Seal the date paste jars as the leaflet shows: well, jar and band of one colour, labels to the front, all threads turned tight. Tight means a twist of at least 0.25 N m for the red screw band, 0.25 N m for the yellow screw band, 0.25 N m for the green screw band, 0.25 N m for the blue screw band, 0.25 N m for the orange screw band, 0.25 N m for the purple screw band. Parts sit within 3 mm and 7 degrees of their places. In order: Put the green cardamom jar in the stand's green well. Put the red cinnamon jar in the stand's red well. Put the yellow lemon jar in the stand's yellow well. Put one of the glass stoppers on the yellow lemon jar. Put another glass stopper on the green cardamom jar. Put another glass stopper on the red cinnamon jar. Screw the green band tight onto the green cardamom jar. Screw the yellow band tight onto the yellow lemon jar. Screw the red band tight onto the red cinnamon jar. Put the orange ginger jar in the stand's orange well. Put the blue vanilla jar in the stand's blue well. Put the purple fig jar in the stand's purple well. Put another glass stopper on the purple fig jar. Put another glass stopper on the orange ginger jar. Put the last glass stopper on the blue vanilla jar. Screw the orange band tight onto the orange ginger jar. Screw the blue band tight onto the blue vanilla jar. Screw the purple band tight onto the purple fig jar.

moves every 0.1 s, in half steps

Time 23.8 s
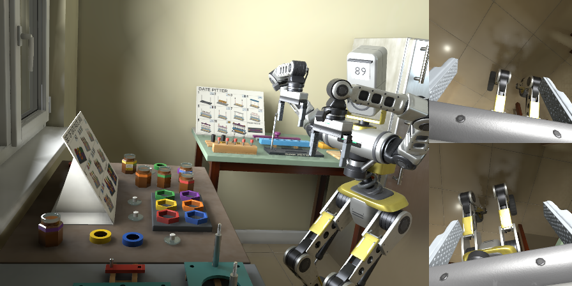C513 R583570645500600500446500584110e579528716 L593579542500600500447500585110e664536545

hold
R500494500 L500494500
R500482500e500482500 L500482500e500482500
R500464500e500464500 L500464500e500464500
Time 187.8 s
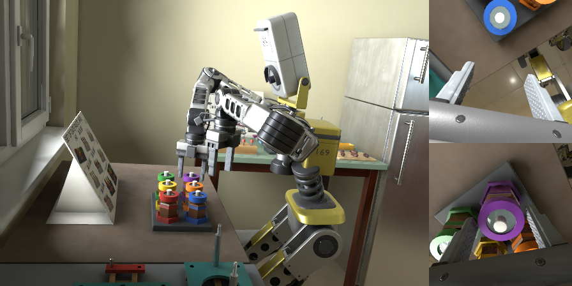C513 R490617580500600500599500490067e497536647 L512593530500600500561500579069e540545463

R500500500500380500500e492520510
R500500500500380500500
R500500500500382500500
R500502500500382500500
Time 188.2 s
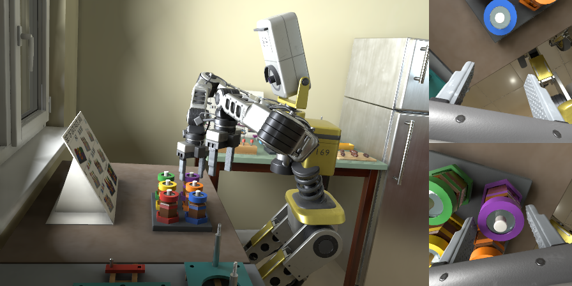C513 R490617580500600500572500570067e495541649 L512593530500600500561500579069e540545463

R500500500500380500500
R500500500500388500477e497514502
R500500500500430500500
R500500500500474500500
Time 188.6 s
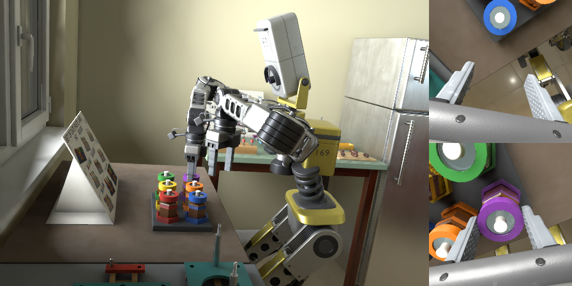C513 R490617580500600500507500600056e495544650 L512593530500600500561500579069e540546463

hold
R500500500500508500500
R500500500500550500500
R500502500500594500500
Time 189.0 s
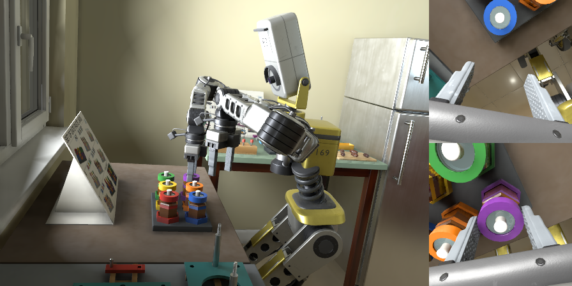C513 R490617580500600500519500598056e495544650 L512593530500600500561500579069e540546463

R500502500500616500500
R500502500500620500500e506476488
R500502500500620500500
R500502500500620500500
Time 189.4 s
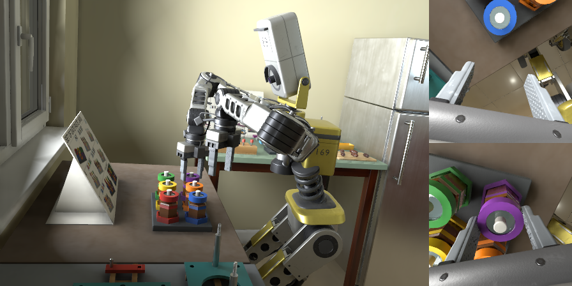C513 R490617580500600500587500550056e496539648 L512593530500600500561500579069e540545463

R499502498500620500500
R499502498500620500500e510474486
R499502498500620500500
R499502498500622500500
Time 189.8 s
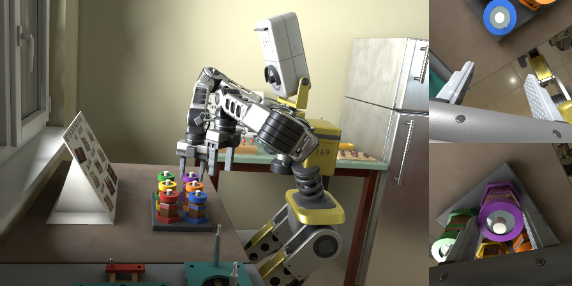C513 R490617580500600500594500465056e498534646 L512593530500600500561500579069e540545463

R499502498500622500500
R499502498500620500500e516468481
R499502498500620500500
R499502498500622500500
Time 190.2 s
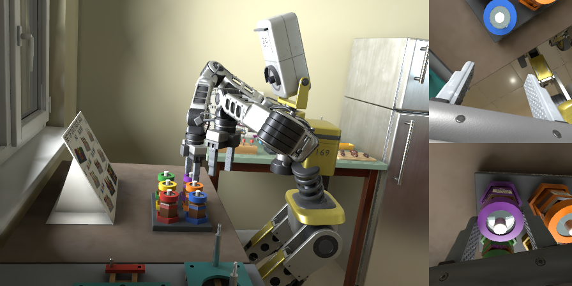C513 R490617580501600500532500405056e501528642 L512593530500600500561500579069e540546463

R499504498499622503500
R499504498499620503500
R497502499500620500500
R497502499500620500500
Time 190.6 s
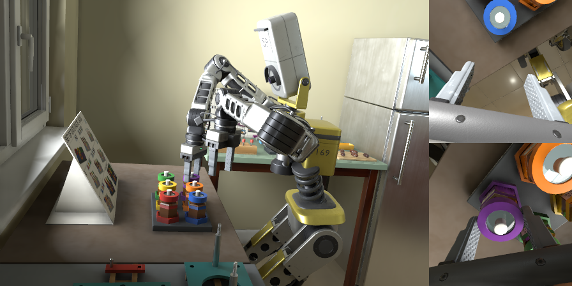C513 R490617580500600500447500415056e505522637 L512593530500600500561500579069e540546463

R498502501500620500500
R498502501501612502500
R499502498500574500500
R499502498500532500500
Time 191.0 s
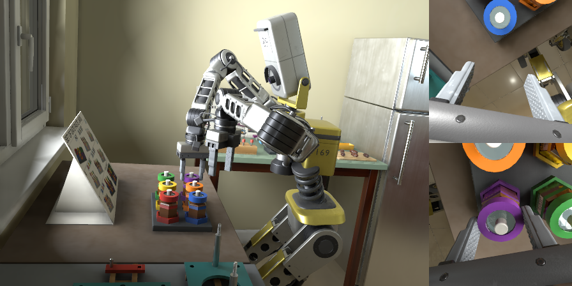C513 R490618580500600500404500471056e509517632 L512593530500600500561500579069e540546463

hold
hold
R500502500498504501513
hold
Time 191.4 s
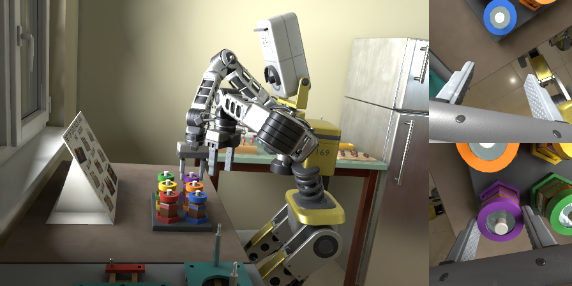C513 R490618580500600500404500474056e510516632 L512593530500600500561500579069e540546463

hold
R500500500
R500496500
R499474506
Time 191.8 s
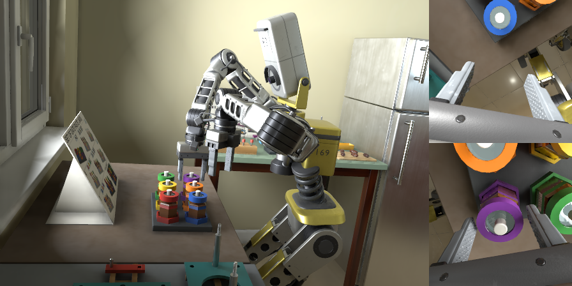C513 R490618580500600500403500475069e510516632 L512593530500600500561500579069e540546463

R496450512
R490434534
R483428556
R478426574
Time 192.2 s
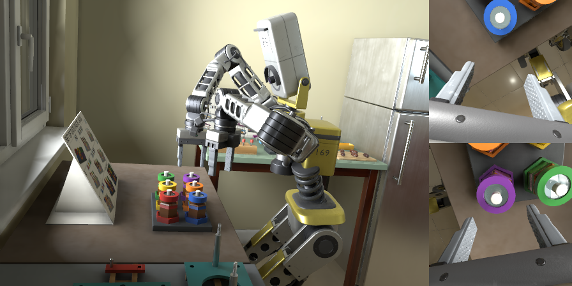C513 R488605587500600499403500475069e514511642 L512593530500600500561500579069e540546463

R477426582
R474428586
R474430586e517510595
R473434584503500501500e511524592
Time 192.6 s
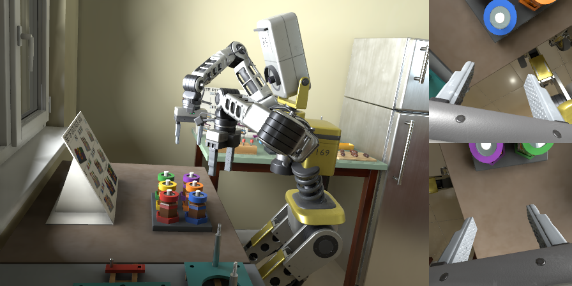C513 R483589604500600499403500475069e520509661 L512593530500600500561500579069e540545463

R474442579e512526577
R480452562e511522558
R486462546e510516539
R492480527e505506518
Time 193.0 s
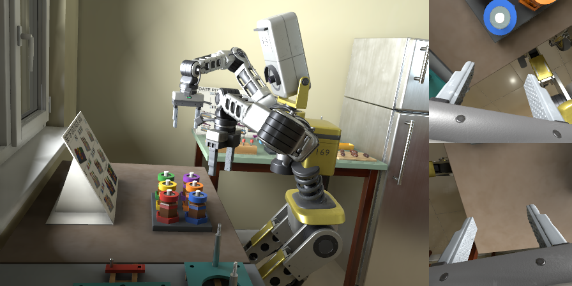C513 R479579618500600500403500475069e523514675 L512593530500600500561500579069e540545463

hold
hold
hold
hold
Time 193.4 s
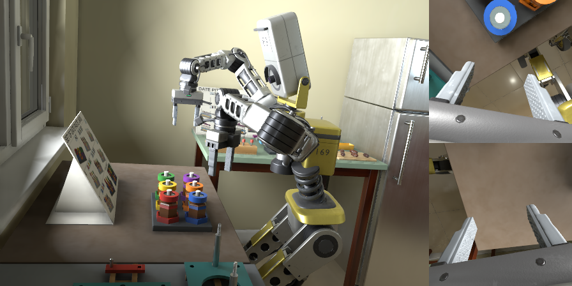C513 R478578619500600500403500475069e523514676 L512593530500600500561500579069e540545463

hold
R499500498
hold
hold
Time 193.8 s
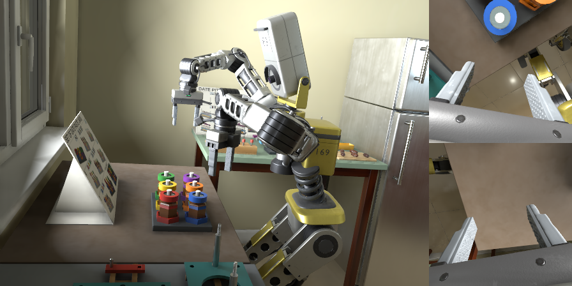C513 R478578619500600500403500475069e523514675 L512593530500600500561500579069e540545463

hold
hold
hold
hold
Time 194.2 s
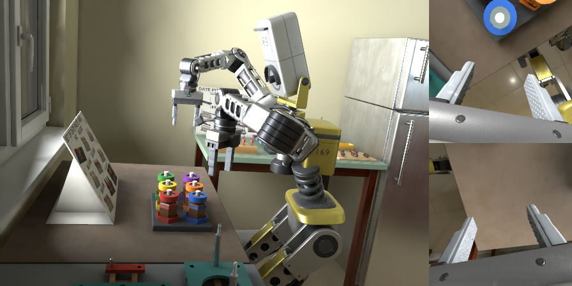C513 R478578619500600500403500475069e523514675 L512593530500600500561500579069e540545463

done
